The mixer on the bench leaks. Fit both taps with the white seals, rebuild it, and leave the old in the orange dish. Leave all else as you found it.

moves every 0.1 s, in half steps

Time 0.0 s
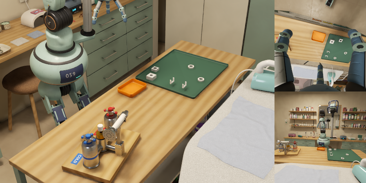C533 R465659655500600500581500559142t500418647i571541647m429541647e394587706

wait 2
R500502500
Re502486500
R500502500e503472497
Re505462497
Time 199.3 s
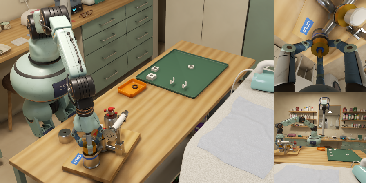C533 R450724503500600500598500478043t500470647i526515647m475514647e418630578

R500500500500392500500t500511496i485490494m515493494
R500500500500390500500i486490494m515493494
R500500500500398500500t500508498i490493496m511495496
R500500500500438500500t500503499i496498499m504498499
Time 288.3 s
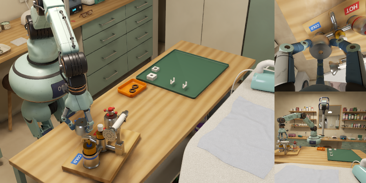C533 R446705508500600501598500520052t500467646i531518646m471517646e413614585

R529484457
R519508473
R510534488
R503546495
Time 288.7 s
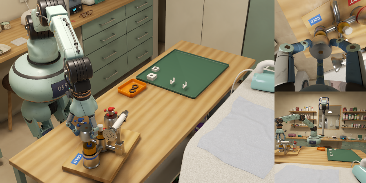C533 R449709503500600500598500520052t500467646i531518646m471517646e416623581

R500548500
R498542500
R500534500
R500518500
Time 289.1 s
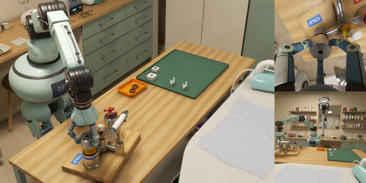C533 R449716503500600500598500520052t500467646i531518646m471517646e417626579

hold
hold
R500500500
R502502498
R503504497
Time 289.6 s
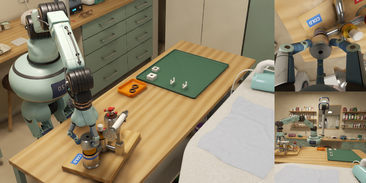C533 R449717503500600500598500520052t500467646i531518646m471517646e417626579

R504508499
R502512500i486493496m512492496
R500500500
hold
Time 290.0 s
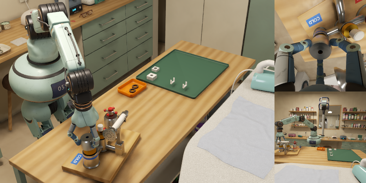C533 R449718503500600500598500520052t500466646i531517646m471516646e417627579

hold
hold
R500498500
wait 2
R500502500m513494496
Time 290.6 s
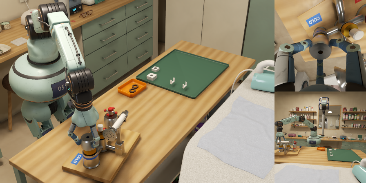C533 R449718503500600500598500520052t500467646i530518646m471516646e417627579

R500506500
R500508500
R500506500
R500506500
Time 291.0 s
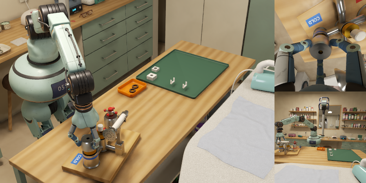C533 R449719503500600500598500520052t500467646i530518646m471516646e417628578

R500506500
R500506500
R500506500
R500506500
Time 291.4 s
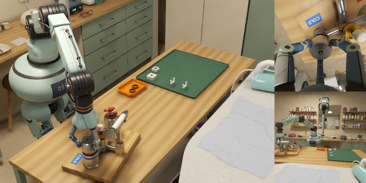C533 R449721503500600500598500520052t500467646i530518646m471516646e417628578

R500506500
R500506500
R500506500
R500506500
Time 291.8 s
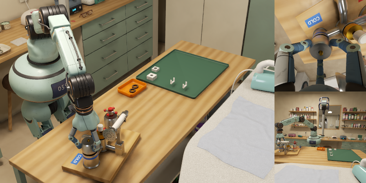C533 R449722502500600500598500520052t500467646i530518646m471516646e417629578

R500506500
R500506500
R500506500
R500506500
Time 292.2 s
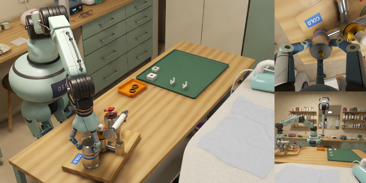C533 R449724502500600500598500520052t500467646i530518646m471516646e418630577

R500506500
Ri487491496m514494496
hold
hold
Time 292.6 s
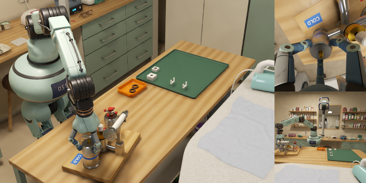C533 R450724502500600500598500520052t500467646i531518646m471517646e418630577

Rt500506498i492495498m508496498
R500498500t500501500i499500500m500499500
Rt500498500i501501500m498501500
Rt500496500i503502500m496502500
Rt500493500i504503500m495503500
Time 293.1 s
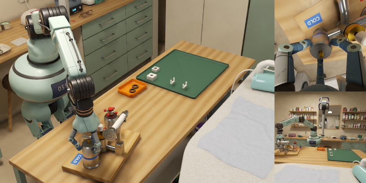C533 R450724502500600500598500520058t500464646i533519646m468518646e418630577

Ri505503500m495503500
Ri502501500m497502500
R500496500
R500480502
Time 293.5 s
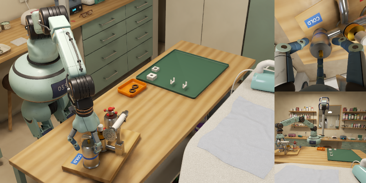C533 R450723502500600500598500520066t500459647i536521646m465520646e418630577

R500460502
R500440500500502500500
R498432502500504500500t500506500i495497500m505497500
R495450515500506500500t500512500i490494500m510494500
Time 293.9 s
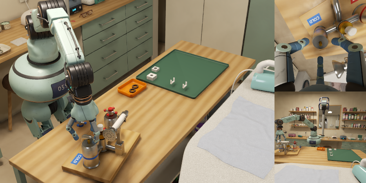C533 R449710503500600500598500518062t500462647i534520646m467519646e417624580

R490478531500508500500t500512500i490494500m510494500
R486504556502510500500t500512500i490494500m510494500
R480520578502510500500t500510500i490494500m510494500
R475526592500512500500t500505500i496498500m504498500
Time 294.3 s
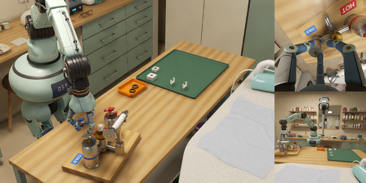C533 R446712517501600500599500510033t500476647i522513647m479512647e415612587

R475528598500512502500t500504500i496498500m504497500
R473530600500512502500t500502499i498499499m502499499
R473532600502514500500t500505498i493496497m507496497
R473532600502514500500t500502499i498499499m502499499
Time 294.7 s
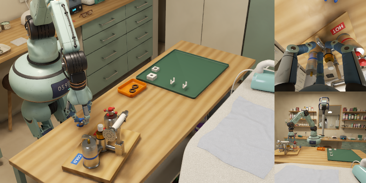C533 R440719539501600500600499500024t500480645i518510645m483510645e412600598

R473532602502514502500t500505499i494496498m506496498
R473530600502512502500t500507497i491495496m509495496
R474530596502512500500t500499501i501500501m500500501
R477532589502512500500t500495502i504502503m495503503
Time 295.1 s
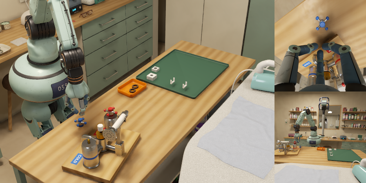C533 R434725560500600500600500491015t500484645i513508644m488507644e411593606

R480534576500512500500t500494503
R488536548500510502500i503502502
R495534522502506502500
R499522504
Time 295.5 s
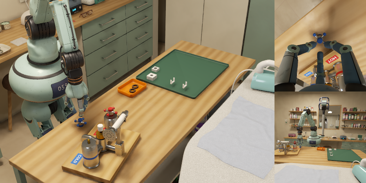C533 R432732569500600500599500485026t500479647i518510647m482510647e412593607

hold
hold
hold
R500512500500496500500
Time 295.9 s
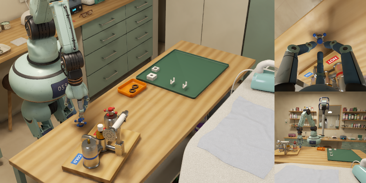C533 R432733569500600500599500485026t500479647i518510647m482510647e412594607

R500524500500492500500
R500534500500492500500
R500536500500492500500
R500532500
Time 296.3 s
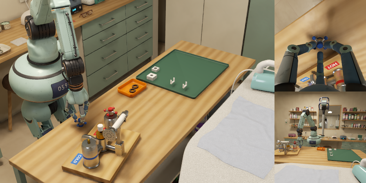C533 R432739569500600501600500490026t500479647i518510647m482510647e415598602

R500524500
R500512500
hold
hold
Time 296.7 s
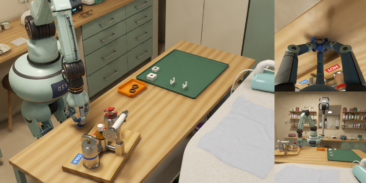C533 R432743569500600500600500491026t500479647i518510647m482510647e416600600

hold
Rt500504500i497498500m504498500
Rt500505500i495497500m505497500
Rt500505500
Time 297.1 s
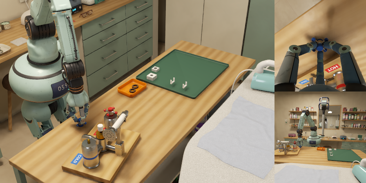C533 R431742569500600500600500491020t500482647i516509647m485509647e416600600

Rt500500499i495497500m505497500
Rt500500499i495497499m505497499
R500502500i495496499m505497499
Ri497498499m501500499
Rt500504498i495497497m505498497
Rt500508497i490494495m510495495
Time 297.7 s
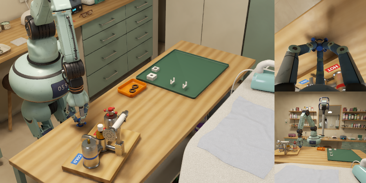C533 R432742569500600501600500491016t500481647i513508647m487507647e416600600

Rt500511495i487492492m514492492
Ri488492493m513493493
hold
hold
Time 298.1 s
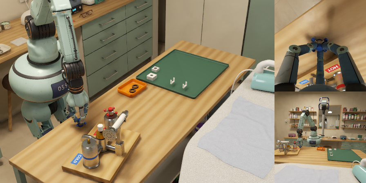C533 R431743569500600500600500491013t500482646i512507646m489506646e416600600

R500482500
R500464498498500498500
R504452489
R507448474500502500500
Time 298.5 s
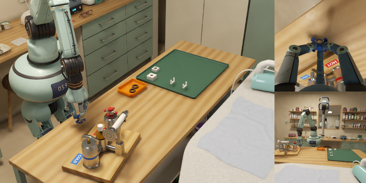C533 R432736568500600499600499491013t500482646i512507646m489506646e414596604

R513450448
R519452428
R522452415500502500500m511492493
R524452413
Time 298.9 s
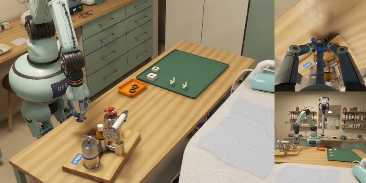C533 R435725554500600500599500489013t500482646i512507646m489506646e411595604

R524452415500502500500
R524450413
R524450413500502500500
R524452413
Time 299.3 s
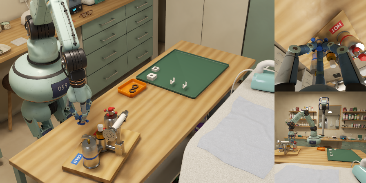C533 R441714535500600501599500488013t500482646i512507646m489506646e412599598

R524452413498502500500
R524452413
R524452415498502498500
R522452415498504498500
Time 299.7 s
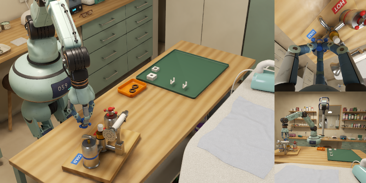C533 R446704516500600500599500487013t500482646i512507646m489506646e414609590

R519462430
R515478446
R509506467
R505528485500502500500
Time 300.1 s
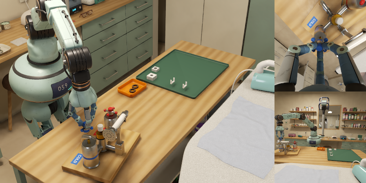C533 R449700504500600500599500485013t500482646i512507646m489506646e415620582

R501536496
R500532500
R500518500
hold
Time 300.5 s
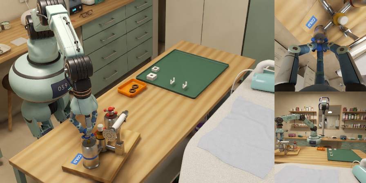C533 R449706503500600500599500484013t500482646i512507646m489506646e416622581

R500500500
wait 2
R502502502
R504506501500498500500
R504508501
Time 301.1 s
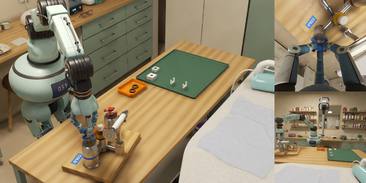C533 R450707503500600500599500485013t500482646i512507646m489506646e416623581

R502508502
R500510500500498500500
R500508500i489492494m510492494
R500506500
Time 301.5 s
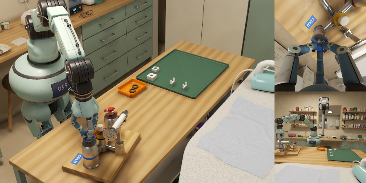C533 R450709503500600500599500486013t500482646i512507646m489506646e417623581

hold
hold
hold
R500504500t500511495i489492493m512491493
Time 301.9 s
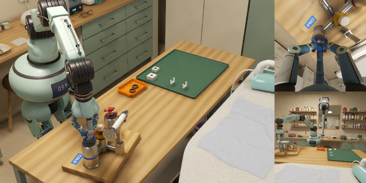C533 R450709503500600500599500486013t500482646i512507646m489506646e417623581

R500508500t500509496i491494495m509493495
R500510500t500503499i497498499m503498499
R500508500t500499500i501501500m499501500
Rt500497500i503501500m497502500
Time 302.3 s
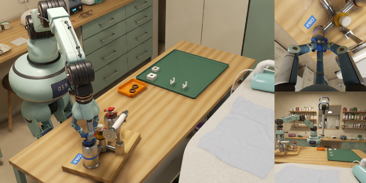C533 R450711503500600500599500486016t500481647i512508647m487507647e417624580

Rt500497499i503501499
R500496500t500497500
R500490500t500501500
R498484498m500500499
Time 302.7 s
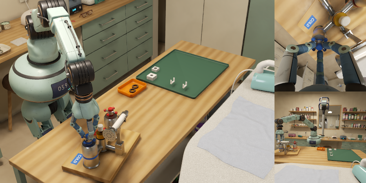C533 R450710503500600500599500486021t500479646i515508646m485508647e417624580

R496478499t500504501i497498501m505498500
R496482499t500504500
R498488500t500505500i496498500
R500494500t500505500i495497500m505497500
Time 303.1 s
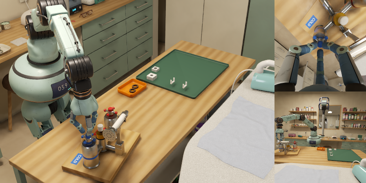C533 R450706503500600500599500486012t500484646i512507647m489506647e416622581

Rt500505500i495497500m505497500
Rt500505500i495498500m505497500
Rt500505500i495497500m505497500
R500502500t500505500i495497499
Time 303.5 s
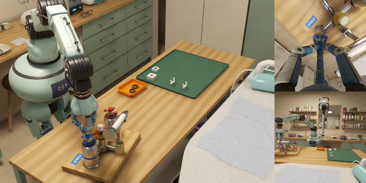C533 R450706503500600500599500486001t500490647i507504648m494503648e416622581

Rt500505500i496498499
R500502500t500506500
Rt500504498i493497497m507497496
Rt500505497i492496496m508496495
Rt500504497i493496496m507496496
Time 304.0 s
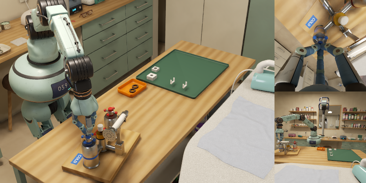C533 R450706503500600500599500486000t500492647i506504648m494503648e416623581

Ri493496496m507496496
R500506500
R500512500
R500516500t500505498
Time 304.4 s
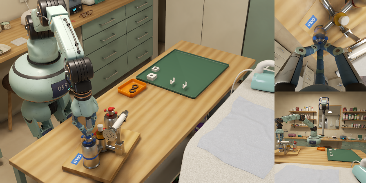C533 R450708503500600500599500486000t500492647i506503648m494503648e416623581

R500518500
R500524500t500505498
R498528500m506497497
R498528500
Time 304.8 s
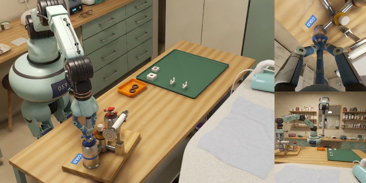C533 R450708503501600499599499486000t500492647i506503647m494502647e416623581

Rt500505497i494497497
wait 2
R498532498t500504498m506498497
R498536498
R498534500
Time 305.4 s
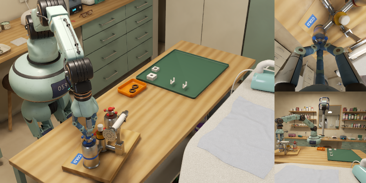C533 R450708503501600499599499486000t500491647i506502646m494502646e416623580

hold
Rt500508496i490495495m510495495
Rt500512493i485492491m515492491
R498530500m516492491
R498518500t500509495i488494494m514493494
R498502500t500507497i491496496m511495496
R498484502i490495496m510495496
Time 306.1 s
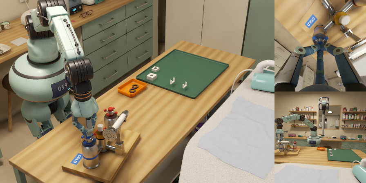C533 R450708503500600500599500486000t500492646i506502647m495503647e416623580

R498468502i490495495
R496452509t500494501i502502500m497502500
R490448519500498500500t500469502i526516502m473516502
R480454541t500455500i542525500m458525500
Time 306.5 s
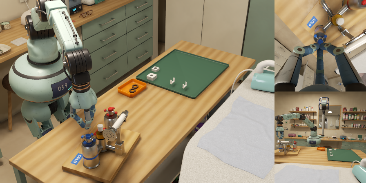C533 R449699505500600500599500487009t500484648i510505647m490505648e415618583

R473458563t500458499i540524499m460524499
R467458575t500475497
R464456580500498500500
R466458577i505503499
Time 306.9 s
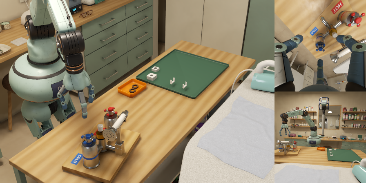C533 R442690520501600499599499488097t500443647i548528647m452528647e410599597

R468462570502498502500
R477472552
R485482534
R493492516
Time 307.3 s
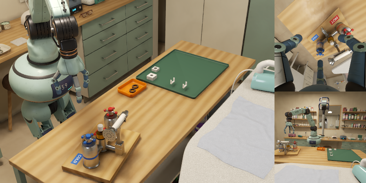C533 R437683532500600499599500489100t500442646i550529647m450529647e405590608

hold
R500500500
hold
hold
